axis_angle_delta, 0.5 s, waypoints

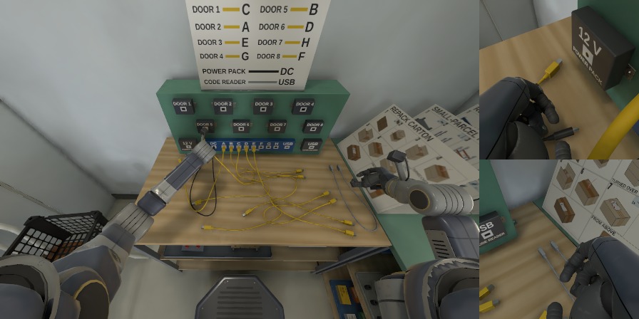R 449 -409 173, 43 44 -79, 63 -77 -9, 14, tips 17 26 107, 17 68 108, 7 43 74, -10 40 66, -21 39 60. L 634 197 47, 44 -21 -87, -13 -98 17, 12, tips 17 -28 106, 18 -66 108, 7 -44 74, -10 -40 66, -22 -40 59. Base. Head 0 48. Camera 112 -1 646, 67 0 -74, 1 -100 0

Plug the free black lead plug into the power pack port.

right position: 0.0 0.0 0.0; gripper: 1.4; thumb: 0.0 0.0 0.0; index: 0.0 0.0 0.0; middle: 0.0 0.0 0.0; ring: 0.0 -0.1 0.0; little: 0.1 0.0 -0.1
left position: 0.0 -0.8 -0.5; rotation: 0.99 -0.07 -0.09 9.6; gripper: 1.1; thumb: 0.0 -0.1 0.0; index: 0.0 0.0 0.0; middle: 0.0 0.0 0.0; little: 0.0 0.1 0.1
base: 0.0 0.0 0.0
